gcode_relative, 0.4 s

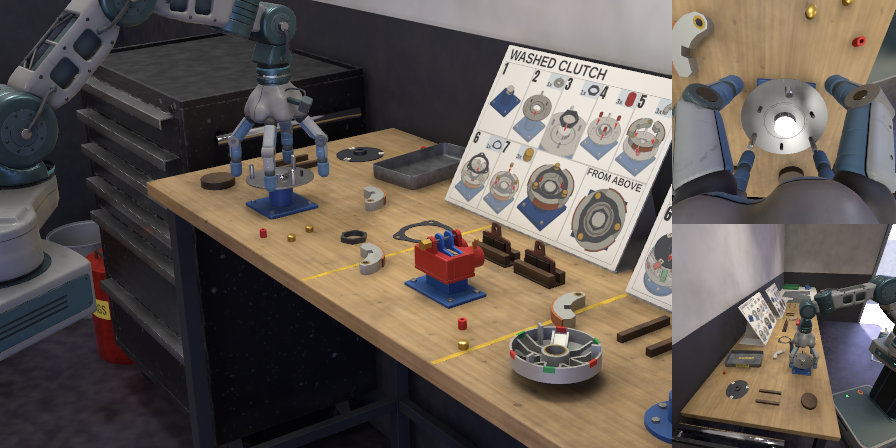R 643 -67 74, -1 0 -100, -43 90 0, 140, tips 0 -79 158, 80 0 158, 0 79 158, -80 0 158. Base. Camera -811 -1214 654, 76 54 -35, 56 -83 -5

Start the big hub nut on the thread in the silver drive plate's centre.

G91 G1 X-12.7 Y-36.2 Z64.2 A-3.4 B-21.5 C-2.2 S106.6
M100 (thumb) 0.0 20.2 -0.1
M100 (index) -18.4 0.0 0.3
M100 (middle) 0.0 -18.4 0.3
M100 (ring) 18.9 0.0 0.3
